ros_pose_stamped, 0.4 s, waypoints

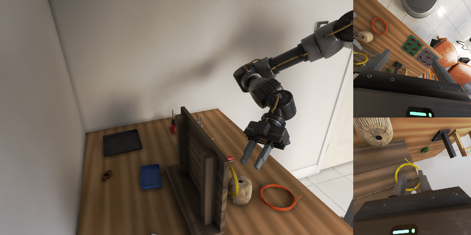R 558 -309 181, 85 8 -52, 1 99 17, 32. L 457 -13 378, 0 0 -100, 0 100 0, 110. Base. Camera 1033 -62 597, -58 -67 -47, -74 67 -5
right_pose: {position: {x: 0.5585, y: -0.3089, z: 0.1811}, orientation: {x: 0.047, y: 0.870, z: 0.070, w: 0.487}}
right_gripper: {position: 0.0322}
left_pose: {position: {x: 0.4568, y: -0.0129, z: 0.3778}, orientation: {x: 0.000, y: -1.000, z: -0.001, w: 0.000}}
left_gripper: {position: 0.1100}
base: {forward: 0.0000, left: 0.0000, turn_left: 0.000}

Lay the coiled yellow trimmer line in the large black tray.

right_pose: {position: {x: 0.6241, y: -0.2691, z: 0.1776}, orientation: {x: 0.147, y: 0.874, z: -0.080, w: 0.455}}
left_pose: {position: {x: 0.4569, y: -0.0126, z: 0.3778}, orientation: {x: 0.000, y: -1.000, z: 0.000, w: 0.000}}
